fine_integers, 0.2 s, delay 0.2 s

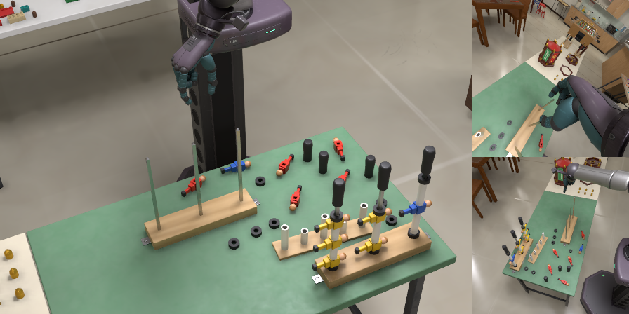R 559 -290 471, 17 4 -98, 17 -98 -1, 29, tips 15 15 124, 16 76 125, 6 44 74, -10 40 66, -21 39 59. Base. Camera 1781 -709 1464, -68 28 -68, 41 91 -4
55919,-28990,47091,-30947,-2696,-2681,2944,1513,1550,12437,1562,7605,12523,592,4383,7367,-989,3999,6558,-2128,3915,5908,0,0,0

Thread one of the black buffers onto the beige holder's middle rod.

58007,-25570,33464,-31292,2840,-3495,2644,1524,1779,12447,1548,7619,12581,590,4383,7361,-986,3991,6631,-2107,3911,5903,14,-14,1
